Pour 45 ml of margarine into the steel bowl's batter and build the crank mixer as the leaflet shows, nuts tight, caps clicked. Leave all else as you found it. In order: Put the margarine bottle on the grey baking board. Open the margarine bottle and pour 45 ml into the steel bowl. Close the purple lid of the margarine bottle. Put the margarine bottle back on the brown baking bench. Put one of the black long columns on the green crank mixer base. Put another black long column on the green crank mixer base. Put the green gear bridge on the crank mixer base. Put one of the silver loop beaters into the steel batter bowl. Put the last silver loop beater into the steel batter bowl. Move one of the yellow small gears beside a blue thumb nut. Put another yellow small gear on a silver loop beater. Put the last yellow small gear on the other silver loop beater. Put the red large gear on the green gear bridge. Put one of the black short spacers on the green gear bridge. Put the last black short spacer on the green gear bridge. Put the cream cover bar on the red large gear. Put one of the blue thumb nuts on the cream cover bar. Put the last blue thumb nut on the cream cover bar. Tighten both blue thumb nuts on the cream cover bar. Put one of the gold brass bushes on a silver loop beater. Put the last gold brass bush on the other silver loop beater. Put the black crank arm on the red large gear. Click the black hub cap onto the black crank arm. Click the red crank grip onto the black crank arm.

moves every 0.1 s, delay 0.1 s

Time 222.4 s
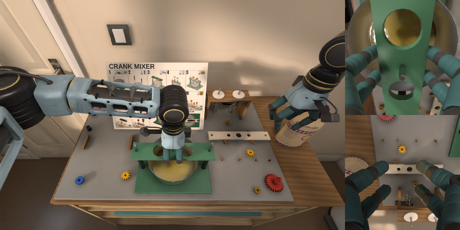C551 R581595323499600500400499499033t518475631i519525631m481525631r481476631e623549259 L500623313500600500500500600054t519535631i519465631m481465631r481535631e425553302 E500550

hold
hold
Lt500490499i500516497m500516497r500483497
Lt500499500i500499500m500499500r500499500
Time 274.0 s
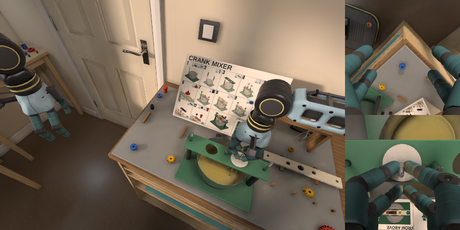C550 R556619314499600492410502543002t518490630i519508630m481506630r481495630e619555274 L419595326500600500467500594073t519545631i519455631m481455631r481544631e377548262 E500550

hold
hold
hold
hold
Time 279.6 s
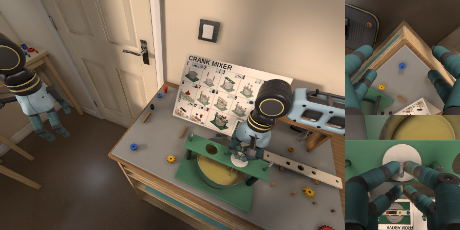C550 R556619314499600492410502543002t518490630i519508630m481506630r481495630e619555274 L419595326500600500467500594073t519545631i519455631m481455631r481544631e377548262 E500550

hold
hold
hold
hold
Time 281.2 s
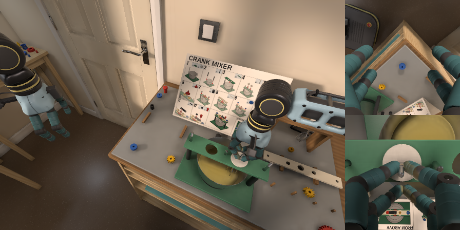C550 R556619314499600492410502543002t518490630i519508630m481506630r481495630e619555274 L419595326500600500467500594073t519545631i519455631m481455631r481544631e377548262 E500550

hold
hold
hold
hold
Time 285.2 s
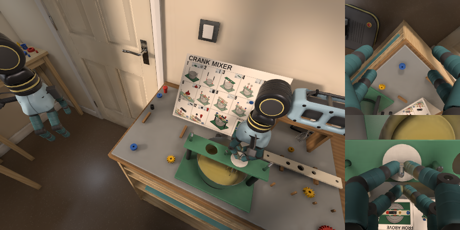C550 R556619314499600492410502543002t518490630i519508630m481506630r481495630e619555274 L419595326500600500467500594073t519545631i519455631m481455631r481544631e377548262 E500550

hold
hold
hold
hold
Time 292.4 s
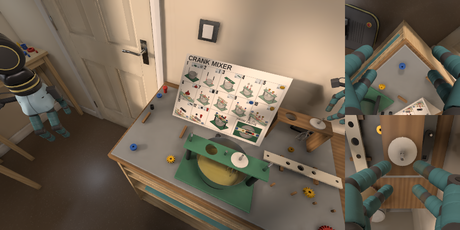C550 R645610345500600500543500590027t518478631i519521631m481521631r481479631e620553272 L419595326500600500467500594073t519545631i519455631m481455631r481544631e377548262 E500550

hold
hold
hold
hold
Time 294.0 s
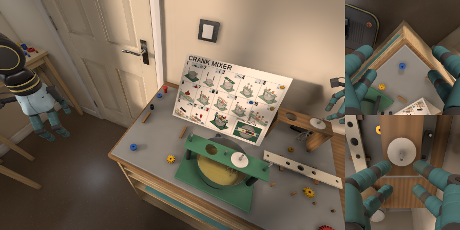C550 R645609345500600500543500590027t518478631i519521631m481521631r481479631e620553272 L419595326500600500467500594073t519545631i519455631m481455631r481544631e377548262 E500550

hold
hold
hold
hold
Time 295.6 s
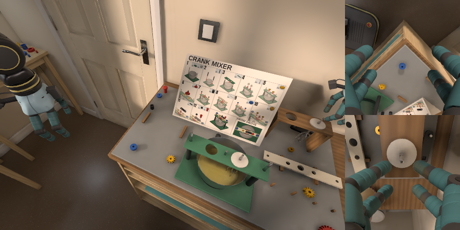C550 R645615345500600500543500590027t518478631i519521631m481521631r481479631e619555273 L419595326500600500467500594073t519545631i519455631m481455631r481544631e377548262 E500550

R499522499e497504506
R500518499
R500510498
R499504498
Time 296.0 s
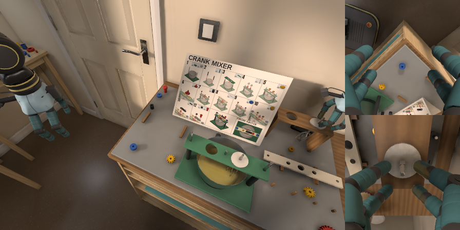C550 R645621345500600499543501590027t518478631i519521631m481521631r481479631e619555274 L419594326500600500467500594073t519545631i519455631m481455631r481544631e377548262 E500550

hold
hold
hold
Rt500499500
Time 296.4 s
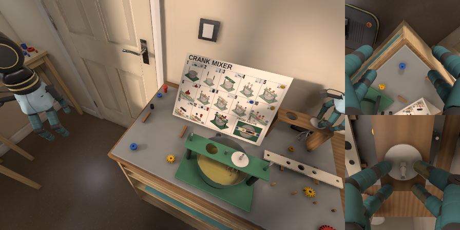C550 R645621345500600500543501590026t518479631i519521631m481521631r481479631e619555274 L419594326500600500467500594073t519545631i519455631m481455631r481544631e377548262 E500550

hold
hold
Rt500499500
hold
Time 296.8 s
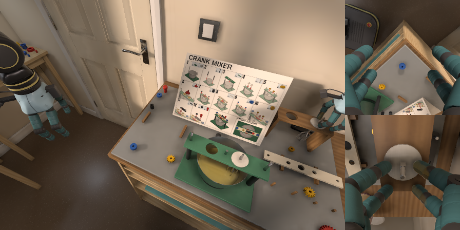C550 R645621345500600500543500590026t518479631i519521631m481521631r481479631e619555274 L419594326500600500467500594073t519545631i519455631m481455631r481544631e377548262 E500550

Rt500499500i500501501
hold
Rt501499500
hold
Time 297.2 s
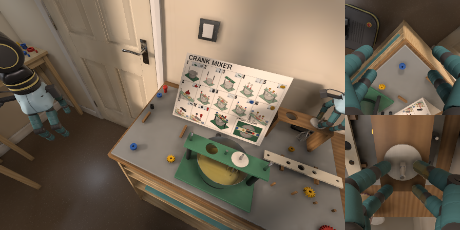C550 R645621345500600500543500590027t518478631i519521631m481521631r481479631e619555274 L419594326500600500467500594073t519545631i519455631m481455631r481544631e377548262 E500550

Rt500500501
Rt500501500
hold
hold
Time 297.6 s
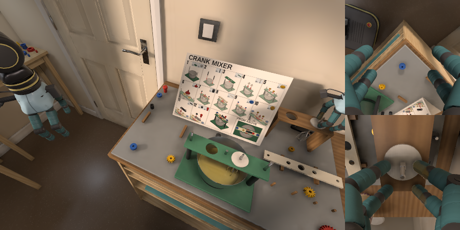C550 R645621345500600500543500590027t519478631i519521631m481521631r481479631e619555274 L419594326500600500467500594073t519545631i519455631m481455631r481544631e377548262 E500550

Rt500505500i500495500m500496500r500505500
hold
Rt500505500i500495500m500496500r500505500
Rt500505500i500495500m500496500r500505500
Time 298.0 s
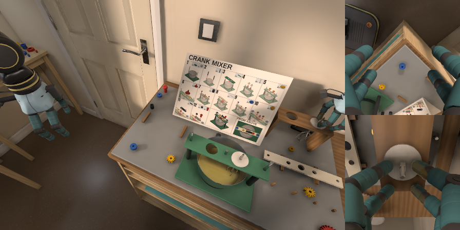C550 R645621345500600500543500590017t519483631i519517631m481518631r481483631e619555274 L419594326500600500467500594073t519545631i519455631m481455631r481544631e377548262 E500550

Rt500504500i500496500m500496500r500505500
Rt500504500i500496500m500496500r500505500
Rt500504500i500496500m500496500r500505500
Rt500504500i500496500m500496500r500505500
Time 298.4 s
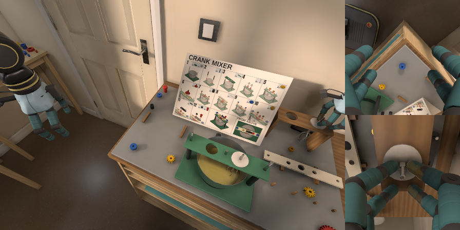C550 R645621345500600500543500590008t519488631i519512631m481514631r481488631e619555274 L419594326500600500467500594073t519545631i519455631m481455631r481544631e377548262 E500550

Rt500504500i500496500m500496500r500505500
Rt500499500i500501500m500496500r500505500
Rm500496500r500505500
Rm500496500
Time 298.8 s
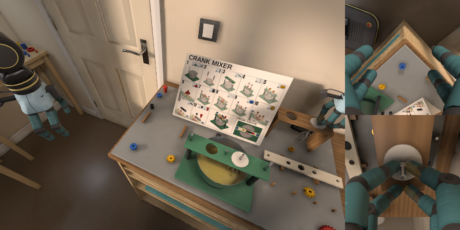C550 R645621345500600500543500590005t519490631i519511631m481510631r481493631e619555274 L419594326500600500467500594073t519545631i519455631m481455631r481544631e377548262 E500550

Rm500500501r500501500
Rt500504499i500494498m500494497r500506497
Rt500508497i500488495m500488494r500512493
Rt500510496i500484493m500485492r500516491
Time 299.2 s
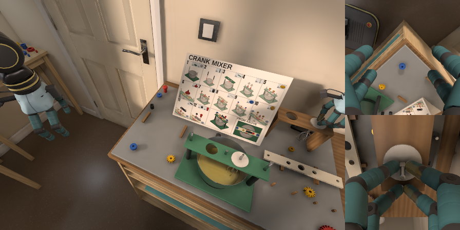C550 R645621345500600500543500590003t519491630i519510630m481508631r481496631e619555274 L419594326500600500467500594073t519545631i519455631m481455631r481544631e377548262 E500550

R500497499
R500484499m500486493
R500467499
R499451499
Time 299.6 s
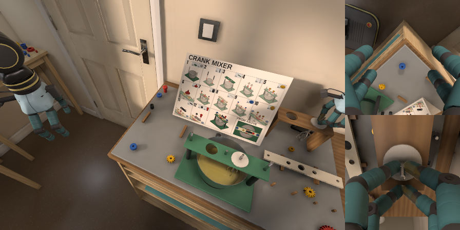C550 R645616346500600500543500590002t519491630i519509630m481507630r481496630e619554273 L419594326500600500467500594073t519545631i519455631m481455631r481544631e377548262 E500550

R499442498
R499437498
R498437498
R495438498
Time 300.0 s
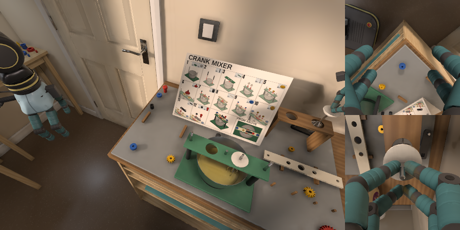C550 R645598345500600500543500590002t519491630i519509630m481507630r481496630e619548273 L419594326500600500467500594073t519545631i519455631m481455631r481544631e377548262 E500550

R488444496500497500500
R469461493500492500500e504488492
R452480488500487500500e510496482
R441494485500484500500e511500480
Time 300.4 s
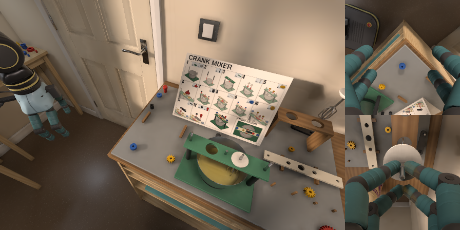C550 R638580344500600500538500593002t519491630i519509630m481507630r481496630e620543270 L419594326500600500467500594073t519545631i519455631m481455631r481544631e377547262 E500550

R438499484499482500500
R437500484499482501500
R437500485499482501500
R437501485500482502500
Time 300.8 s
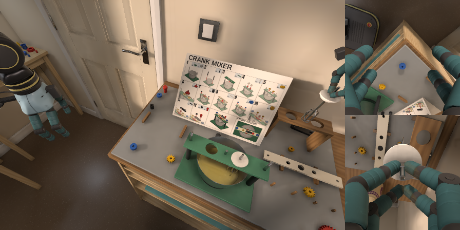C550 R617580339501600500517499599002t519491630i519509630m481507630r481496630e623545265 L419594326500600500467500594073t519545631i519455631m481455631r481544631e377548262 E500550

R437501484500482501500
R436500484499482501500
R436500484499483501500
R436500485499483502500
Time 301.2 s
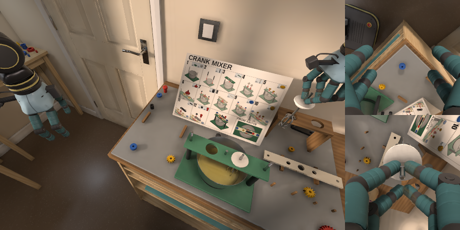C550 R592580334502600501493500600002t519491630i519509630m481507630r481496630e622545266 L419594326500600500467500594073t519545631i519455631m481455631r481544631e377548262 E500550

R437501485499482502500e491493517
R437500485500482502500
R437500484500482501500
R437500484500482501500
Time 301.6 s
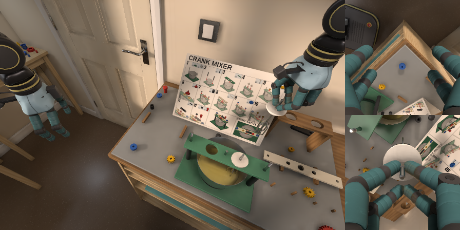C550 R569580329501600501471499596002t519491630i519509630m481507630r481496630e619543273 L419595326500600500467500594073t519545631i519455631m481455631r481544631e377548262 E500550

R437501484499482501500
R438501485499483501500
R441501486499484501500e473491530
R451502488499486502500
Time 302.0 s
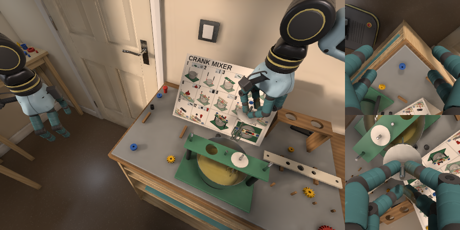C550 R548581324501600501452500588002t519491630i519509630m481507630r481496630e611541284 L419595326500600500467500594073t519545631i519455631m481455631r481544631e377548262 E500550

R464503490500489502500
R480502493
R491501496
hold
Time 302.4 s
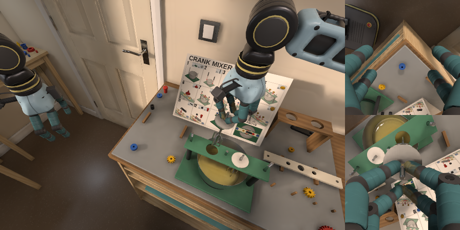C550 R539581322500600501444500583002t519491630i519509630m481507630r481496630e606539288 L419595326500600500467500594073t519545631i519455631m481455631r481544631e378548262 E500550

hold
hold
hold
hold
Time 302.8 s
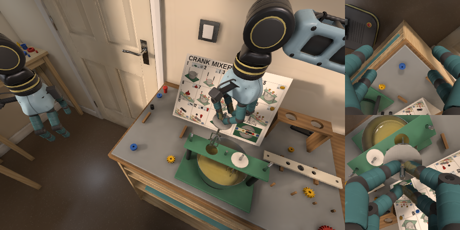C550 R538582322499600500444499583002t519491630i519509630m481507630r481496630e606540288 L419595326500600500467500594073t519545631i519455631m481455631r481544631e377548262 E500550

R502500498
hold
hold
hold
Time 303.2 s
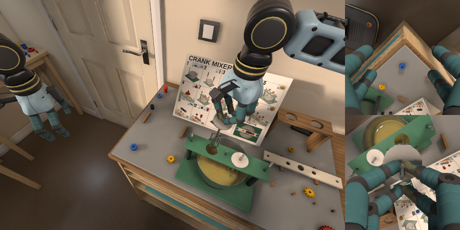C550 R538582322499600500444499583002t519491630i519509630m481507630r481496630e606540288 L419595326500600500467500594073t519545631i519455631m481455631r481544631e377548262 E500550

R501499499
hold
hold
hold
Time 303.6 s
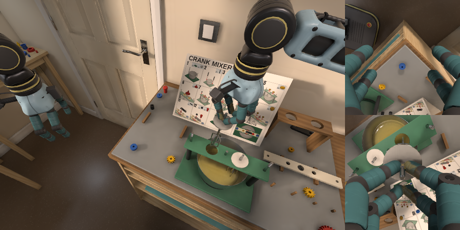C550 R538582322499600500444499583002t519491630i519509630m481507630r481496630e606540288 L419595326500600500467500594073t519545631i519455631m481455631r481544631e377548262 E500550

hold
hold
hold
hold
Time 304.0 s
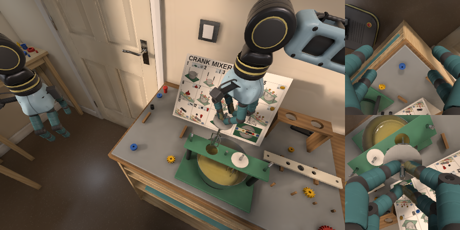C550 R538582322499600500444499583002t519491630i519509630m481507630r481496630e606540288 L419595326500600500467500594073t519545631i519455631m481455631r481544631e377548262 E500550

hold
hold
hold
hold
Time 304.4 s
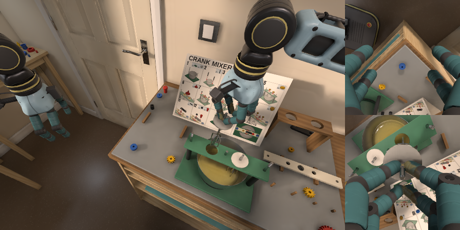C550 R538582322499600500444499583002t519491630i519509630m481507630r481496630e606540288 L419595326500600500467500594073t519545631i519455631m481455631r481544631e377548262 E500550

hold
hold
hold
hold
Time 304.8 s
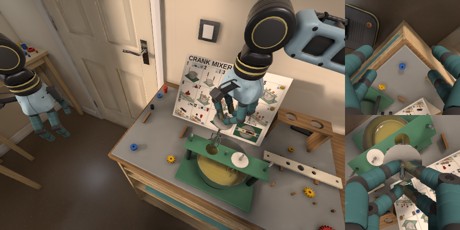C550 R538582322499600500444499583002t519491630i519509630m481507630r481496630e606540288 L419595326500600500467500594073t519545631i519455631m481455631r481544631e377548262 E500550

hold
hold
hold
hold
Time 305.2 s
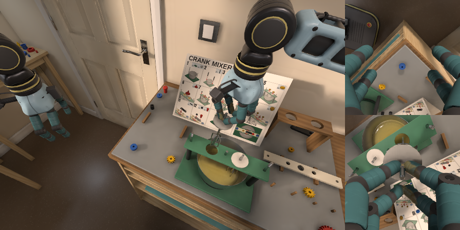C550 R538582322499600500444499583002t519491630i519509630m481507630r481496630e606540288 L419595326500600500467500594073t519545631i519455631m481455631r481544631e377548262 E500550

hold
hold
hold
hold
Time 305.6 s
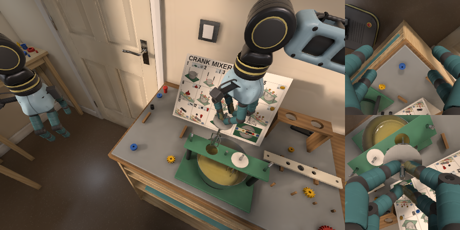C550 R538582322499600500444499583002t519491630i519509630m481507630r481496630e606540288 L419595326500600500467500594073t519545631i519455631m481455631r481544631e377548262 E500550

hold
hold
hold
hold
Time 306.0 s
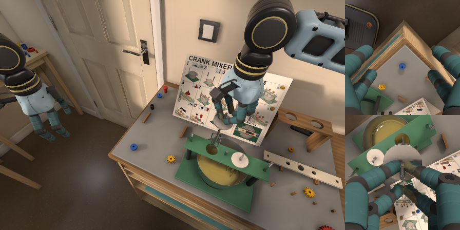C550 R538582322499600500444499583002t519491630i519509630m481507630r481496630e606540288 L419595326500600500467500594073t519545631i519455631m481455631r481544631e377548262 E500550

hold
hold
hold
hold
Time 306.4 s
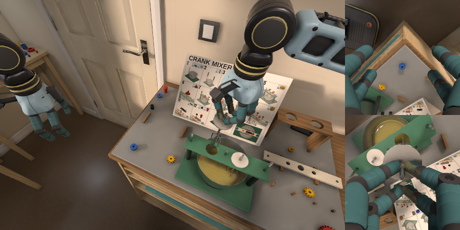C550 R538582322499600500444499583002t519491630i519509630m481507630r481496630e606540288 L419595326500600500467500594073t519545631i519455631m481455631r481544631e377548262 E500550

hold
hold
hold
hold
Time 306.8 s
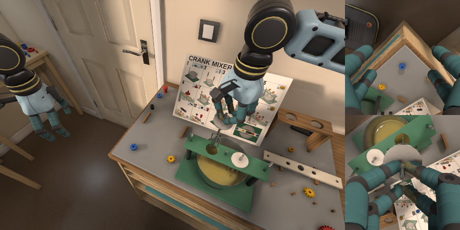C550 R538582322499600500444499583002t519491630i519509630m481507630r481496630e606540288 L419595326500600500467500594073t519545631i519455631m481455631r481544631e377548262 E500550

hold
hold
hold
hold
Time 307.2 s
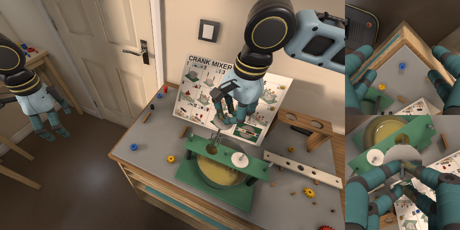C550 R538582322499600500444499583002t519491630i519509630m481507630r481496630e606540288 L419595326500600500467500594073t519545631i519455631m481455631r481544631e377548262 E500550

hold
hold
hold
hold
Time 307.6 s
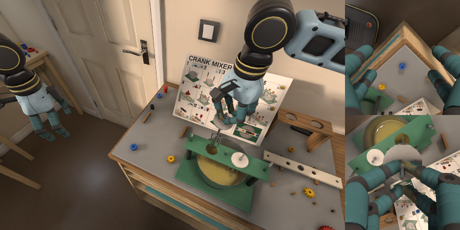C550 R538582322499600500444499583002t519491630i519509630m481507630r481496630e606540288 L419595326500600500467500594073t519545631i519455631m481455631r481544631e377548262 E500550

hold
hold
hold
hold
